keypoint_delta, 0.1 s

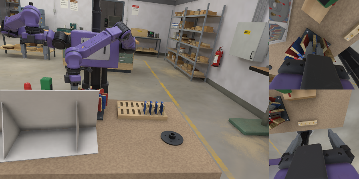R -523 226 951, 0 100 0, -98 0 -19, 94. L -285 395 861, 0 100 0, -50 0 86, 15. Base. Camera 515, 4 36 93, 99 -10 0

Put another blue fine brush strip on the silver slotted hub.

R500500500 L500488500 B500500500
